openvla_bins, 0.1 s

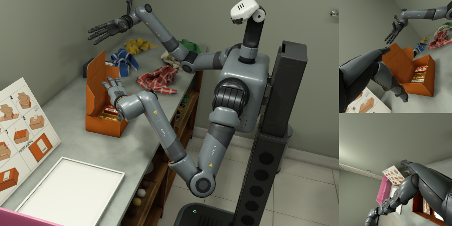R -249 -354 1596, 11 50 -86, -97 25 3, 96, tips 17 -13 122, 33 142 97, 6 152 101, -21 136 105. L -205 -34 1430, -32 40 86, 26 91 -33, 96, tips 17 13 122, 33 -143 96, 6 -153 101, -21 -136 105. Base. Camera 1723, 11 -86 -51

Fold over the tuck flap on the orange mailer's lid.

125 136 116 122 132 123 255 128 128 128 128 128 128 128 128 128 128 128 128 128 128 128 128 128 128 255 128 128 128 128 128 128 128 128 128 128 128 128 128 128 128
